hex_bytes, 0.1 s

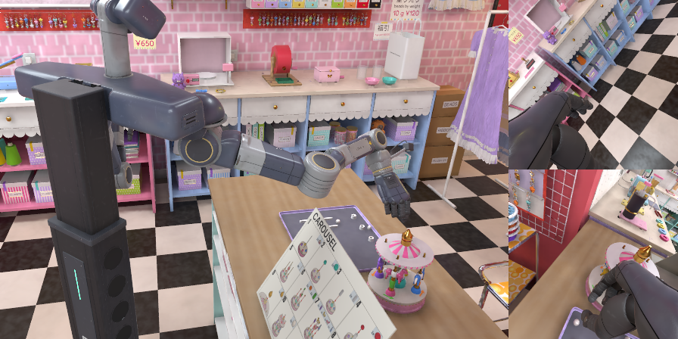R 455 699 1125, 25 97 6, 22 0 -97, 4, tips 16 33 123, 16 61 124, 6 44 74, -10 40 65, -21 39 59. L -435 640 1586, 0 100 -1, -16 -1 -99, 96, tips 15 12 123, 21 -106 124, 4 -106 125, -13 -107 122, -28 -104 102. Base. Camera 858, 1 44 90, 100 -3 0

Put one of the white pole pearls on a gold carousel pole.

800800800800800800DE7800800800800800800800800800800800800800800800800800800800800800000800800800800800800800800800800800800800800800800800800
